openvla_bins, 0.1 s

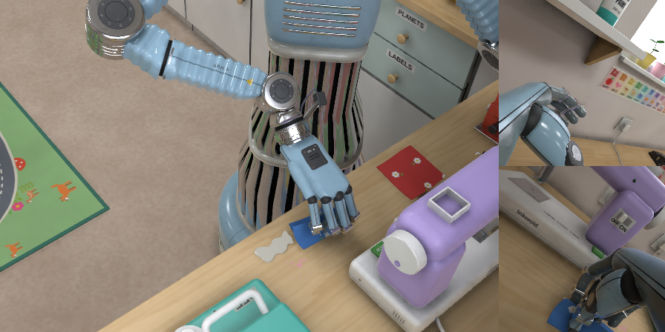R 145 93 1087, -2 68 74, 55 62 -56, 4, tips 16 71 128, 25 91 127, 6 92 127, -11 90 122, -28 93 106. L 420 -37 854, -85 53 -3, -45 -69 56, 108, tips 16 -23 126, 25 -155 127, 6 -155 127, -11 -156 122, -28 -156 103. Camera 1641, 2 -67 -74

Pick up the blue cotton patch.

128 128 128 128 128 128 0 129 133 126 127 125 127 128 126 127 128 128 128 128 128 128 128 128 128 128 128 128 255 128 128 128 128 128 128 128 128 128 128 128 128 128 128 128
